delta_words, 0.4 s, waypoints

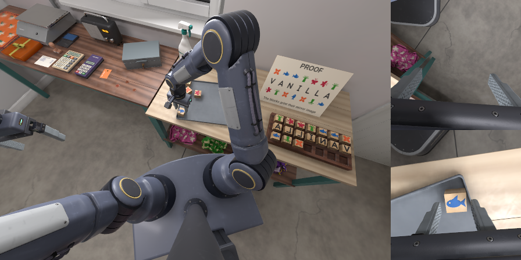R -75 658 420, 0 100 0, -92 0 40, 49. L -477 415 146, 0 100 0, -97 0 -25, 110. Base. Head -14 66. Camera 709, 0 91 41, 100 0 0

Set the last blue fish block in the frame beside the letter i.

R down 21 tipaway 0 close 18 L right 1 tipaway 0 B500500500
